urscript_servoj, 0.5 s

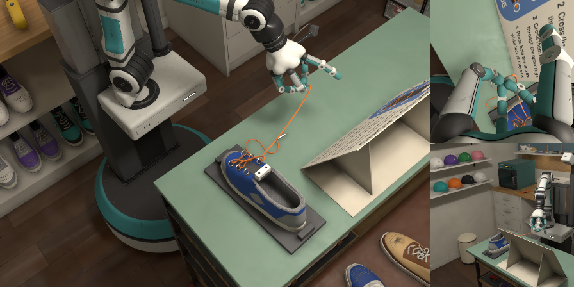R joints -28 -3 103 -1 49 100, 555 255 170, 46 22 -86, 33 -94 -6, 4, tips 0 -9 133, 93 -30 143, 7 8 134, -7 8 134, -94 -31 143. Torso joints 454. Base. Camera 1087 -420 1114, -48 33 -81, 66 75 -8
servoj([-0.4820, -0.0510, 1.7900, -0.0242, 0.8606, 1.7389])
rq_move(249)
set_thumb([0.000, -0.009, 0.133])
set_index([0.093, -0.030, 0.143])
set_middle([0.007, 0.008, 0.134])
set_ring([-0.007, 0.008, 0.134])
set_little([-0.094, -0.031, 0.143])
set_torso([0.454])
set_base([0.000, 0.000, 0.0000])

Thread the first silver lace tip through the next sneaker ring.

servoj([-0.4900, -0.0381, 1.7413, -0.0109, 0.8833, 1.7278])
rq_move(254)
set_thumb([0.000, -0.005, 0.130])
set_index([0.094, -0.031, 0.143])
set_middle([0.003, 0.004, 0.130])
set_ring([-0.002, 0.003, 0.130])
set_little([-0.093, -0.031, 0.143])
